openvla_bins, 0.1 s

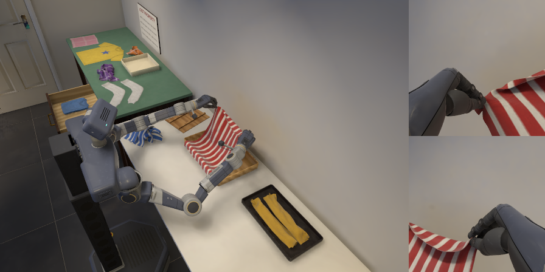R 224 -11 1632, 12 -18 98, 57 -80 -22, 0, tips 14 41 125, 23 49 125, 4 48 126, -13 47 122, -28 49 110. L 68 -187 1831, 68 25 69, -57 77 28, 0, tips 14 -43 125, 23 -47 124, 3 -55 127, -13 -47 122, -27 -48 109. Base. Camera 2159, 0 -75 -66

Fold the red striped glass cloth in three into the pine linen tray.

130 132 133 127 130 127 0 128 128 128 128 128 128 128 128 128 128 128 128 128 128 128 129 133 133 128 128 128 0 128 128 128 128 128 128 128 128 128 128 128 128 128 128 128 128 128 128
